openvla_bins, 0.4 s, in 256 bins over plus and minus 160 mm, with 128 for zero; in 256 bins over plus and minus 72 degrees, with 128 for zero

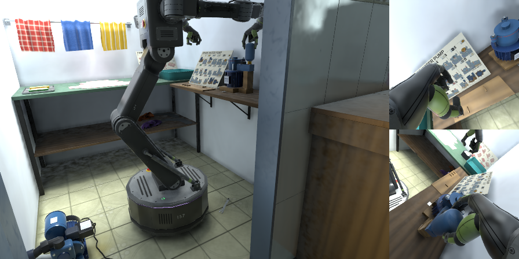R 337 -503 1424, 2 95 31, -68 -21 70, 52, tips 17 11 125, 23 78 125, 6 77 124, -10 40 64, -21 39 57. L -5 -593 1662, 3 95 32, -86 19 -48, 20, tips 17 -23 106, 17 -71 107, 6 -44 74, -9 -40 66, -22 -39 60. Base. Camera 1027, -3 -95 -32

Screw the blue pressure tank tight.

130 128 127 131 185 146 93 129 133 126 128 121 126 128 122 127 128 128 125 128 129 126 128 128 127 128 128 128 53 128 128 128 128 128 128 128 128 128 128 128 128 128 128 128 128 128 128
